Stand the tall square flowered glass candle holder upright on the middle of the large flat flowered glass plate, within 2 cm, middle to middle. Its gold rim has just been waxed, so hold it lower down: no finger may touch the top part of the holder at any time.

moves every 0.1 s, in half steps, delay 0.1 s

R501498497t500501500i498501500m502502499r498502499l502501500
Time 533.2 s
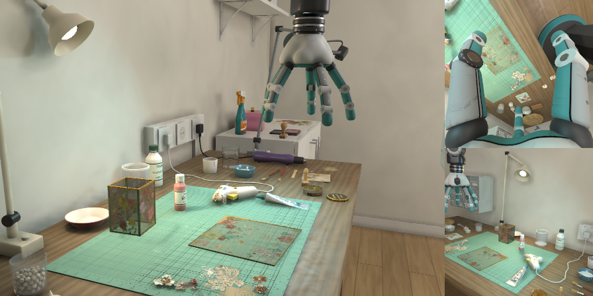C512 R541523446500600500463500407158t500410647i585472647m553573647r447573647l415472647e566403365

Rt500505501m509512492r491512492
Ri498501500m509512492r491512492l502501500
Rt500505501i497501500m508511492r492511492l503501500
Rt500505501i496501500m505508494r495508494l504501500
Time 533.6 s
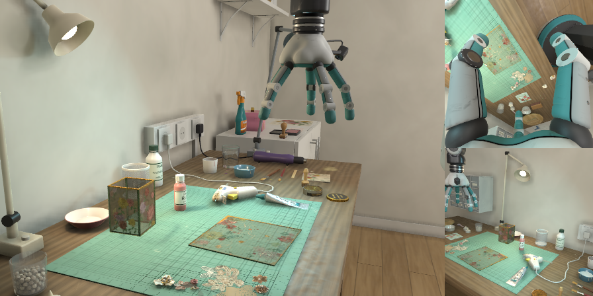C512 R541523446500600500463500407158t500415648i583473647m560583640r440583640l417473647e566403365

Rt500505500i496501500l504501500
Rt500505500i495501500l505501500
Rt500504500i495502500m501501499r499501499l505502500
Rt500505500i495502500l505502500
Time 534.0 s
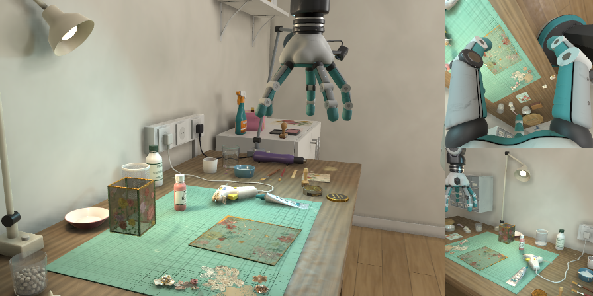C512 R541523446500600500463500407158t500421648i577475647m564589636r436589636l423475647e566403365

Rt500505500i494502500l506502500
Rt500505500
Rt500505500
Rt500505500
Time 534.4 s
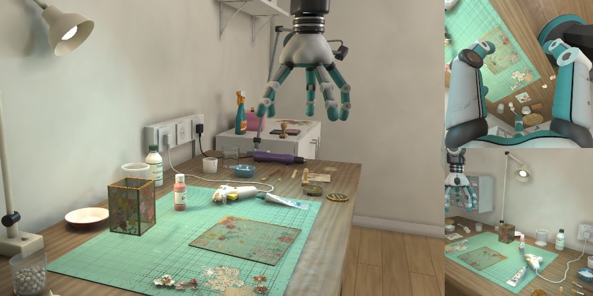C512 R541523446500600500463500407158t500427648i571477647m564589636r436589636l429477647e566403365

Rt500505499
Rt500505499
Rt500505499
Rt500506499
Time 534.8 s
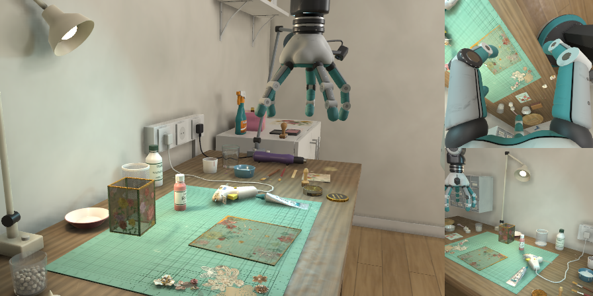C512 R541523446500600500463500407158t500434647i570477647m564589636r436589636l430477647e566403365

Rt500506499
Rt500505499
Rt500503499
hold
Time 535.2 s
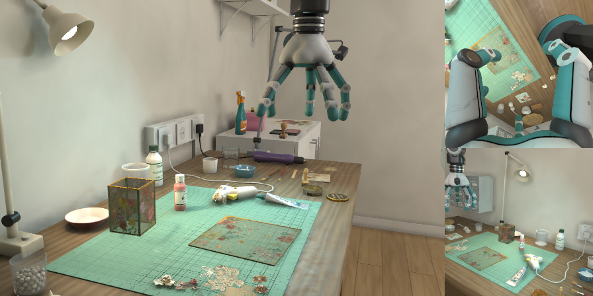C512 R541523446500600500463500407158t500441646i570477647m564589636r436589636l430477647e566403365

R497500499501502502500
R483514506497512508500t500499500
R466530513494522511500
R455540518491528515500
R450540520492530517500
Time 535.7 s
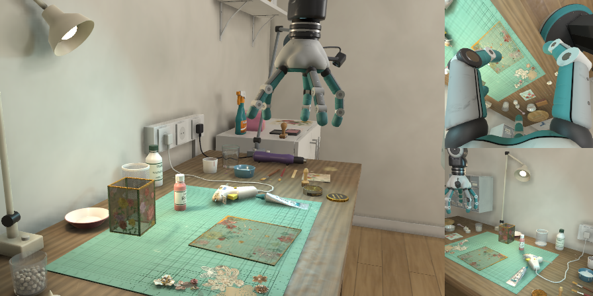C512 R537526447495600498455496411158t500441646i570477647m564589636r436589636l430477647e564405369

R450540520493532518500
R450540520493532518500
R450540520493532518500
R449538518493532518500
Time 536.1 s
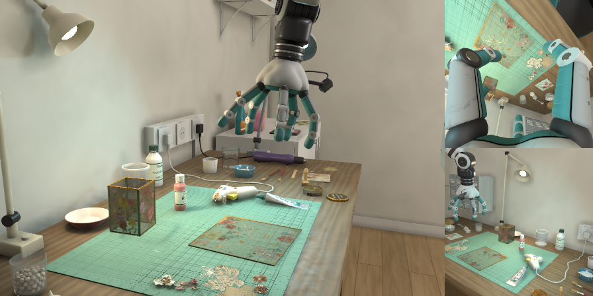C512 R526536452482598494437484424158t500441646i570477647m564589636r436589636l430477647e561412378

R449538518493530518500
R447538519493530518500
R447538519493532518500
R447538519493532518500
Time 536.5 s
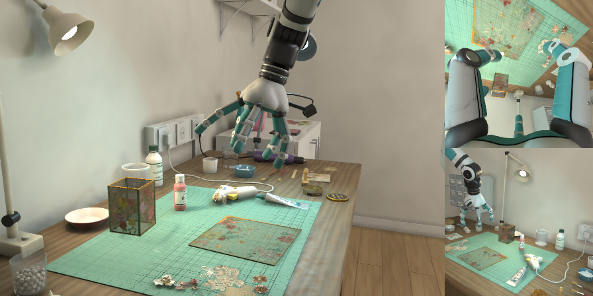C512 R513545457468594494424470442158t500441646i570477647m564589636r436589636l430477647e558420386

R446536517493532518500
R446536517493532518500
R446536517493532518500
R447534519493532518500
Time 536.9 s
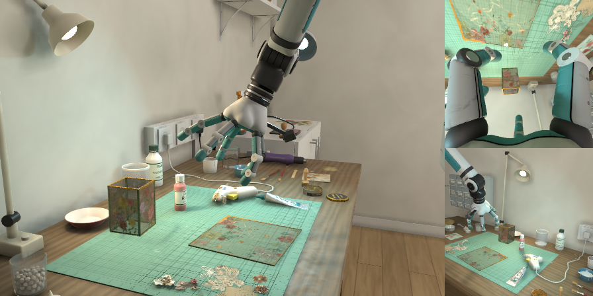C512 R501553462454589498417457465158t500441646i570477647m564589636r436589636l430477647e554428393

R446534517493532518500
R445534518495530518500
R445534518495530518500
R445532518493532518500
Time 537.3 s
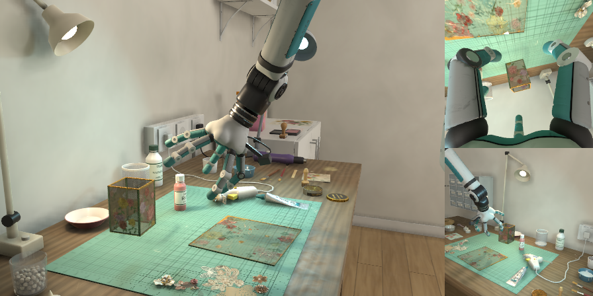C512 R488561467444582505418444487158t500441646i570477647m564589636r436589636l430477647e549436397

R444532516493532518500
R442530517493532518500
R441528515495530518500
R446526516496526515500
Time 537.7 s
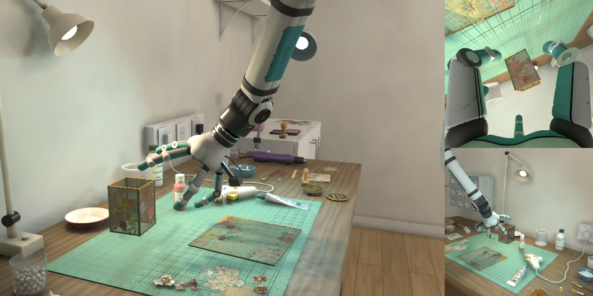C512 R475569471435575515426434510158t500441646i570477647m564589636r436589636l430477647e544446400

R455520511498516510500
R467512508
R482504504
hold
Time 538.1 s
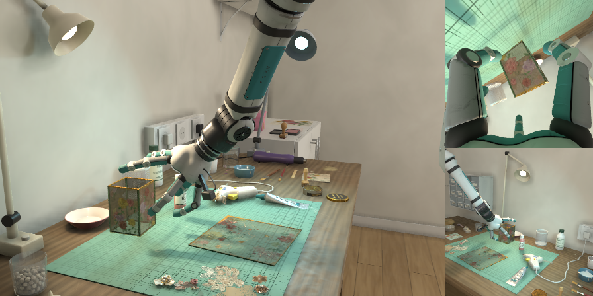C512 R465574475432571521433429521158t500441646i570477647m564589636r436589636l430477647e539453401

hold
hold
hold
R497500499
R487510501
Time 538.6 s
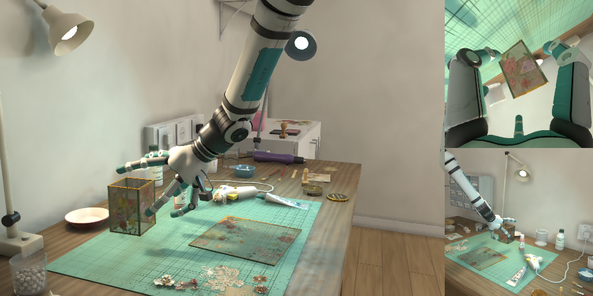C512 R464574475432570521433429521158t500441646i570477647m564589636r436589636l430477647e538454401

R475520503500498500500
R464524507
R458518510
R462512508
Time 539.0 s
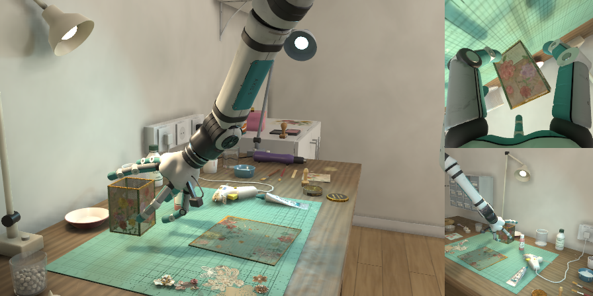C512 R458579477432571520432429520158t500441646i570477647m564589636r436589636l430477647e536460402

R470508507
R478506505
R482502504500500500500
hold
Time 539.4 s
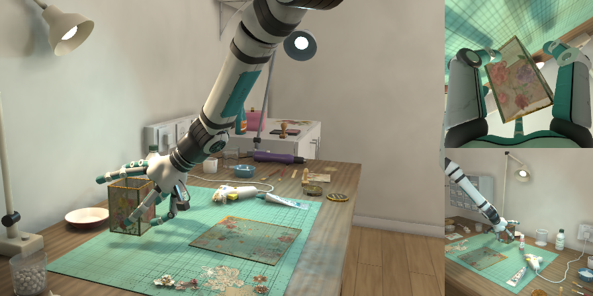C512 R451581479432571520432429521158t500441646i570477647m564589636r436589636l430477647e532467402

hold
hold
hold
Ri491503500l509503500
R499498498i481506501l519506501
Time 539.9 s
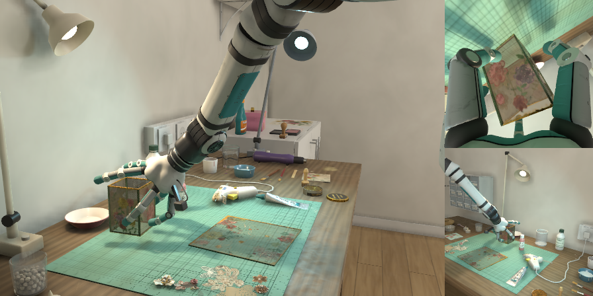C512 R451581479432571520432429521158t500441646i570477647m564589636r436589636l430477647e532468401

Ri481506501l519506501
Ri484505501l516505501
Ri485505500l515505500
Ri486505499l514505499
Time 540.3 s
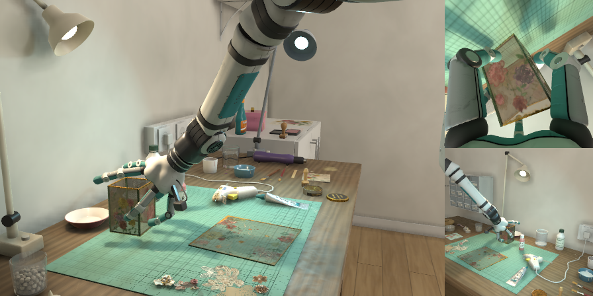C512 R450581479432571520432429521158t500441646i549484648m564589636r436589636l451484648e532468401

Rt500499501i486505499l515505499
Ri484504498l516505498
Rt500498501
Rt500498500l515503497
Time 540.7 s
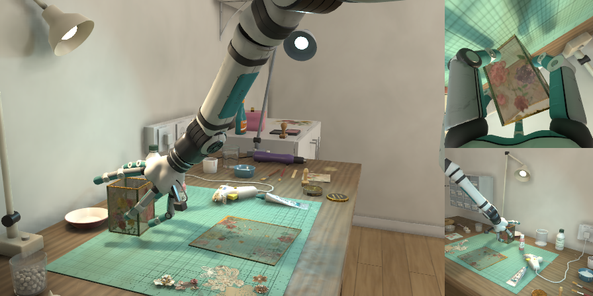C512 R450582479432571520432429521158t500440646i546487649m564589636r436589636l454487649e532468401

Rt500498500l516502497
Rt500498500
hold
hold
hold
R502494499
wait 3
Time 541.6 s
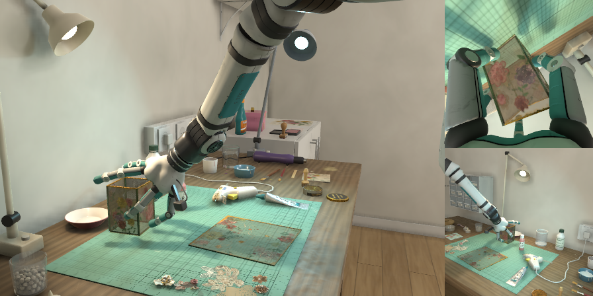C512 R450581479432571520432429521158t500437647i546487649m564589636r436589636l454487649e532468401

hold
R503494497
R505480496503500507500
R506462495506500517500
R512448497506500524500
R515442495507500521500t500502500
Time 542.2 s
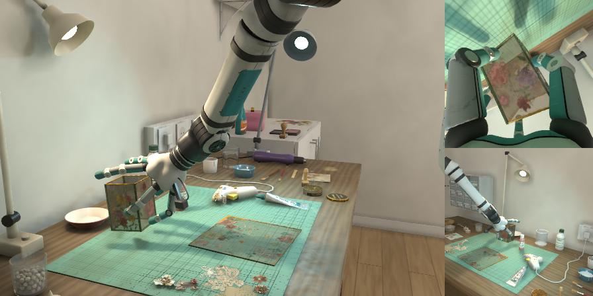C512 R451578479428566522437425519158t500437647i546487649m564589636r436589636l454486649e533465402

R519446494504500514500t500507498
R519456494t500508498
R513474494t500508497
Rt500508497
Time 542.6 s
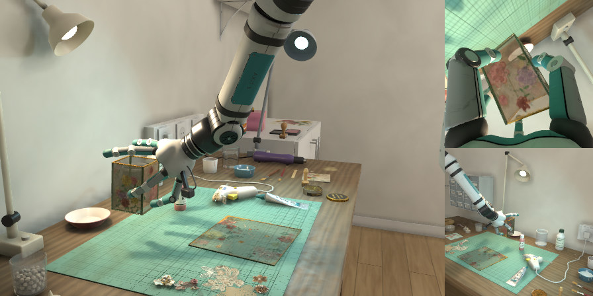C512 R454567478422558524445418517158t500441645i546487649m564589636r436589636l454486649e537457401

Rt500507497
hold
R505496498
R525492493
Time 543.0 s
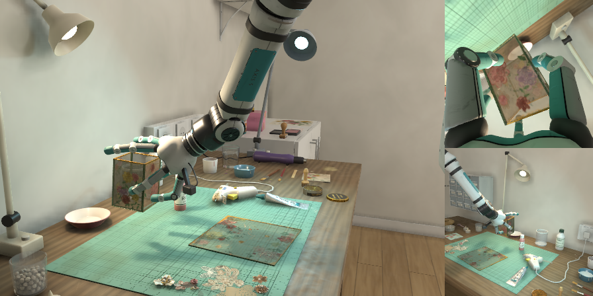C512 R455566478422558523445418517158t500447642i546487649m564589636r436589636l454487649e537456401

R552490488
R574490484
R588490480501500497500
R598492480500500496500
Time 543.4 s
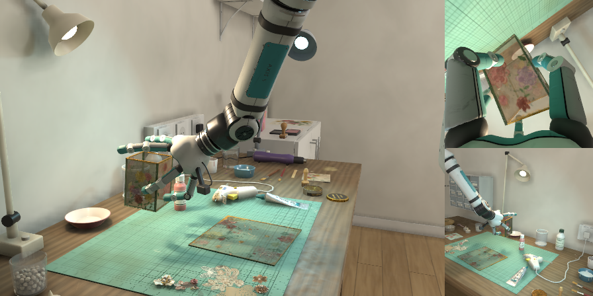C512 R465565476422558524445418517158t500447642i546487649m564589636r436589636l454487649e542451401

R604494478498500496500
R604498478498498496500
R602500478498498496500
R596504479498500496500
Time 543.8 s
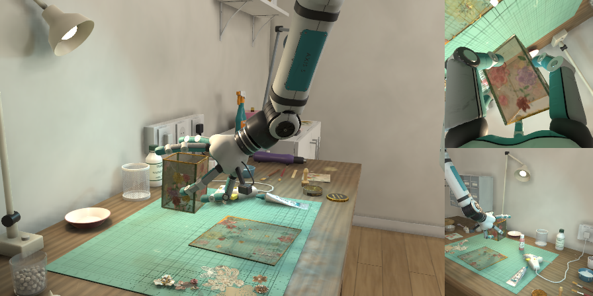C512 R487565471424560523442420517158t500447642i546487649m564589636r436589636l454487649e552443402

R588510480498500496500
R578514483498500496500
R571518483498500496500
R560522486
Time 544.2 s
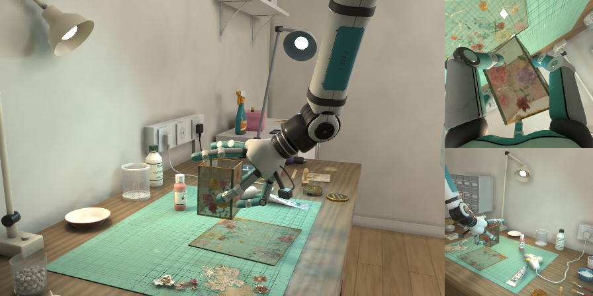C512 R506567468425562523440422518158t500447642i546487649m564589636r436589636l454487649e562440403

R550528489
R537530490
R527530492
R515530495
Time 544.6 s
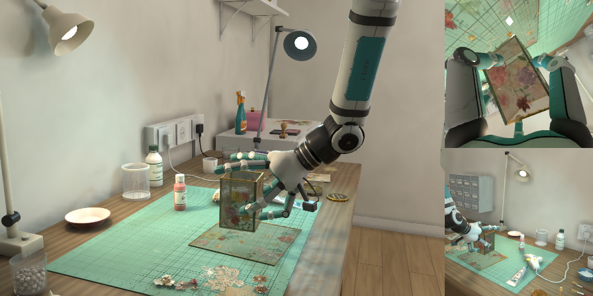C512 R517574465426563522440423519158t500447642i546487649m564589636r436589636l454487649e569443406

R507526497
R503518497
R504510498
hold
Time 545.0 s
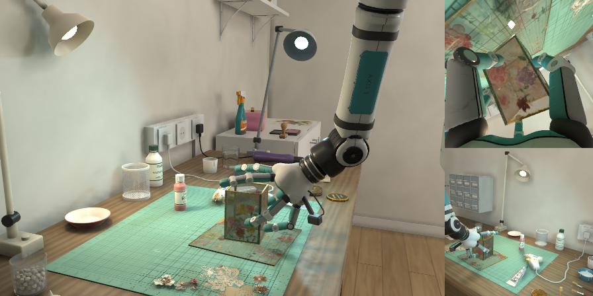C512 R519580465426563522439423519158t500447642i546487649m564589636r436589636l454487649e570448408

R501498497
hold
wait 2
Rt500486506i511496500l489496500
Ri519494500l481494500
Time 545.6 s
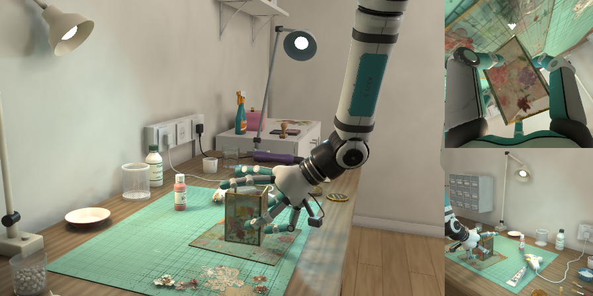C512 R519581465426563522439423519158t500448642i546488649m564589636r436589636l454487649e570448408

Rt500486506i520494500l481494500
Rt500495501i519493498l481493498
Rt500501499i512494497l488495497
Rt500504497i505496498l494497498
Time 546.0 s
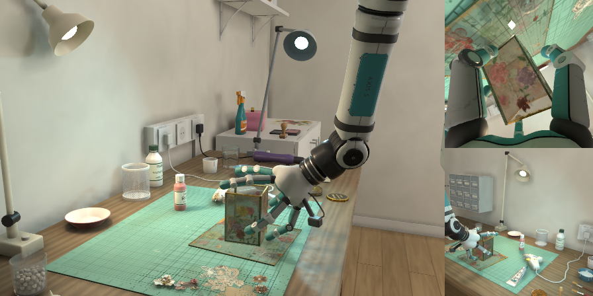C512 R519581465426563522439423519158t500433648i568480649m564589636r436589636l432480649e570448408

Rt500506498l499498499
Rt500506498i499500499l501499499
Ri499500499
hold
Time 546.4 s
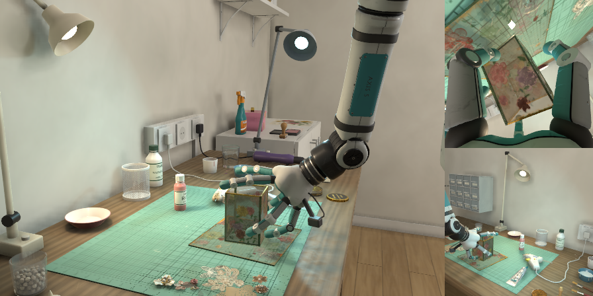C512 R519581465426563522440423519158t500439646i570478647m564589636r436589636l430478647e570448408

Rt500501500
hold
R502496499
R513486494
R525472491
R536456488
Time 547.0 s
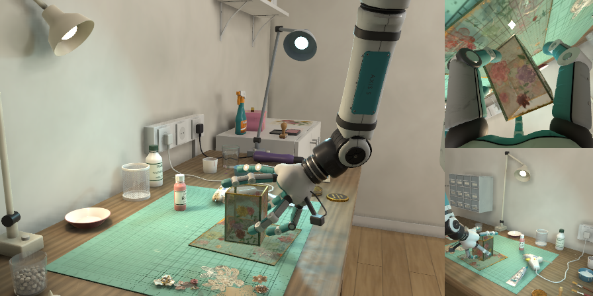C512 R521579464426563522440423519158t500441645i570478647m564589636r436589636l430477647e570447408

R542446486
R544438485
R544436485
R538438487
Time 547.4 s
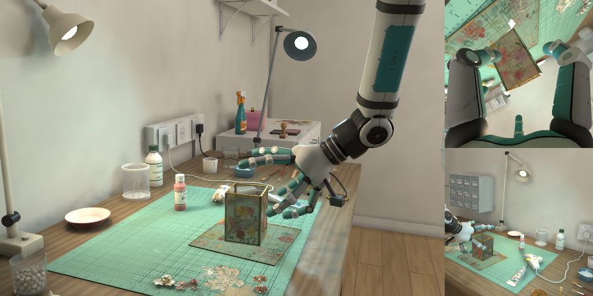C512 R530567462426563523440423519158t500441645i570478647m564589636r436589636l430477647e576437403

R530446489
R523454492
R516464493
R509480496
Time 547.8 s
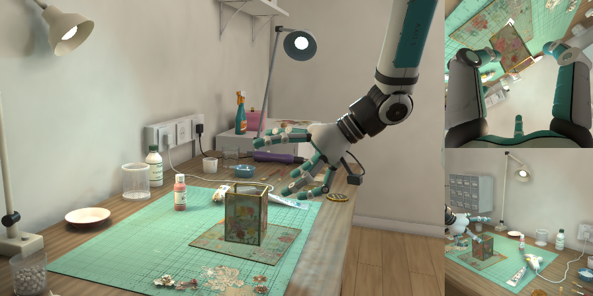C512 R537556460426563523440423519158t500441645i570478647m564589636r436589636l430477647e580428397

R503492497
hold
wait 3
R499500498
hold
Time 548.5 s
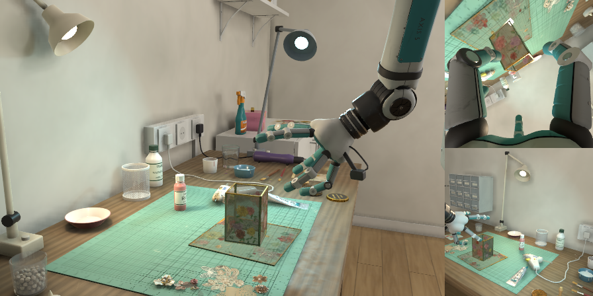C512 R537554459426563522440423519158t500441645i570478647m564589636r436589636l430477647e581426395

R499500498
hold
hold
hold
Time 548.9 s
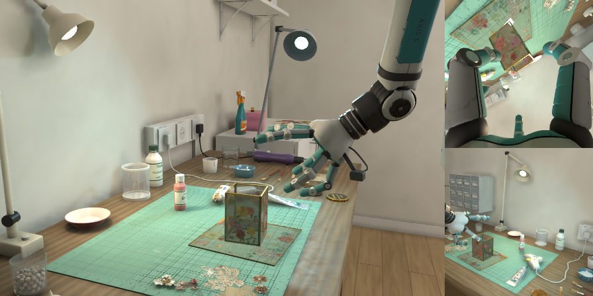C512 R537555459426563522440423519158t500441645i570478647m564589636r436589636l430477647e581427395

hold
hold
hold
hold
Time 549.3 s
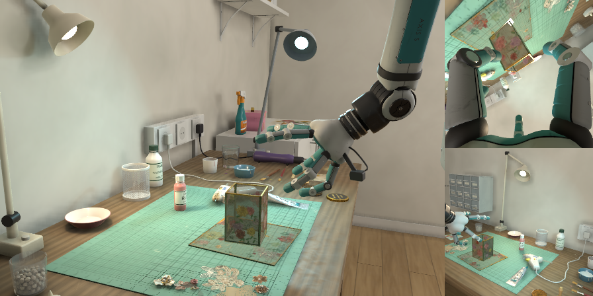C512 R537555459426563522440423519158t500441645i570478647m564589636r436589636l430477647e581427395

hold
hold
hold
hold
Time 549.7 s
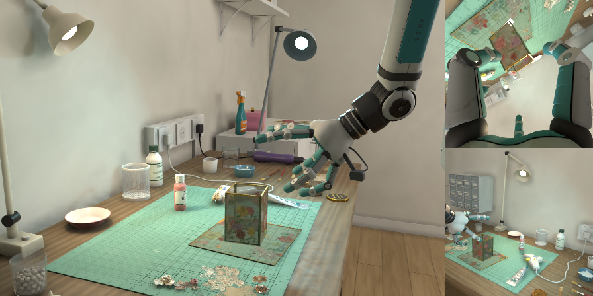C512 R537555459426563522440423519158t500441645i570478647m564589636r436589636l430477647e581427395

done
